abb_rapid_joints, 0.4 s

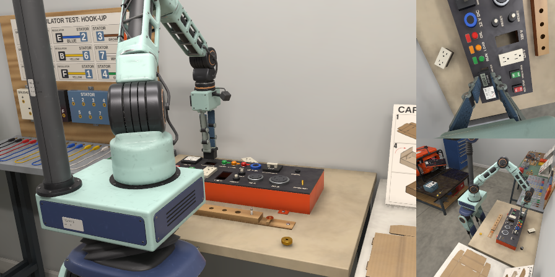R joints -28 41 -24 95 20 48 86, 548 100 130, 0 -1 -100, -100 0 0, 28. Torso joints 417. Base. Camera -700 -516 560, 86 43 -28, 43 -90 -6
MoveAbsJ [-28.2,41.5,-23.6,95.1,20.3,47.8,86.0], vmax, fine, tool0;
g_MoveTo 28.5;
Set_torso [417.3];
Set_base [0.0,0.0,0.0];

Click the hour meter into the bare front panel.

MoveAbsJ [-27.7,42.2,-23.1,95.4,20.9,46.6,85.5], vmax, fine, tool0;
g_MoveTo 16.6;
Set_base [-0.1,0.0,0.0];
